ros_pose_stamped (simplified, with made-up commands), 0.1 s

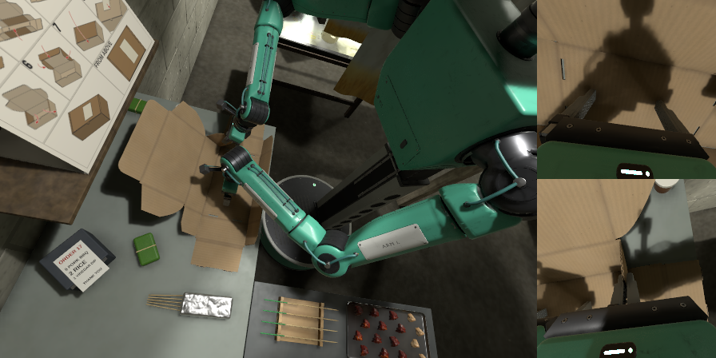R 531 -176 65, 35 -11 -93, -30 -96 0, 3. L 528 -1 15, 0 0 -100, -28 -96 0, 109. Base. Camera 635 343 876, -26 -38 -88, -96 15 23
right_pose: {position: {x: 0.5315, y: -0.1762, z: 0.0646}, orientation: {x: 0.972, y: -0.147, z: 0.183, w: 0.029}}
right_gripper: {position: 0.0030}
left_pose: {position: {x: 0.5281, y: -0.0010, z: 0.0148}, orientation: {x: 0.990, y: -0.141, z: 0.001, w: 0.000}}
left_gripper: {position: 0.1094}
base: {forward: 0.0000, left: 0.0000, turn_left: 0.000}

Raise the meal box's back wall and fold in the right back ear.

right_pose: {position: {x: 0.5127, y: -0.1704, z: 0.0541}, orientation: {x: 0.972, y: -0.143, z: 0.184, w: 0.025}}
right_gripper: {position: 0.0037}
left_pose: {position: {x: 0.5278, y: 0.0013, z: 0.0012}, orientation: {x: 0.990, y: -0.142, z: 0.001, w: -0.002}}
left_gripper: {position: 0.1098}
base: {forward: -0.0001, left: -0.0001, turn_left: 0.000}
